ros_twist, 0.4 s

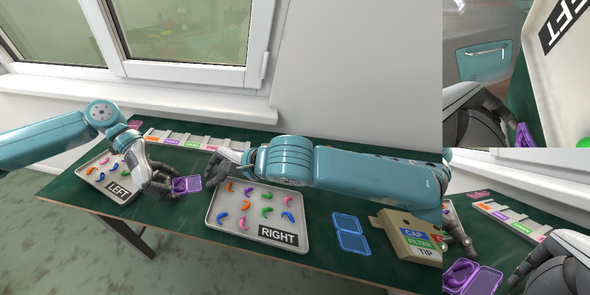R 518 109 18, -25 52 -82, 90 43 0, 5, tips 14 32 125, 15 61 126, 7 43 74. L 482 189 14, 29 -63 -72, 91 42 -1, 33, tips 15 -13 124, 15 -78 125, 7 -44 70. Base. Camera 283 19 357, 72 17 -67, 23 -97 0

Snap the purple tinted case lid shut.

right_twist: {linear: {x: 0.000, y: 0.000, z: 0.000}, angular: {x: 0.00, y: 0.00, z: 0.00}}
right_gripper: {position: 0.005}
right_thumb: {thumb_x: 0.000, thumb_y: 0.000, thumb_z: 0.000}
right_index: {index_x: 0.000, index_y: 0.000, index_z: 0.000}
right_middle: {middle_x: 0.000, middle_y: 0.000, middle_z: 0.000}
left_twist: {linear: {x: 0.000, y: 0.000, z: -0.002}, angular: {x: 0.00, y: 0.00, z: 0.00}}
left_gripper: {position: 0.015}
left_thumb: {thumb_x: 0.000, thumb_y: -0.021, thumb_z: -0.002}
left_index: {index_x: 0.002, index_y: 0.020, index_z: -0.002}
left_middle: {middle_x: -0.001, middle_y: 0.002, middle_z: 0.001}
cmd_vel: {linear: {x: 0.000, y: 0.000}, angular: {z: 0.000}}
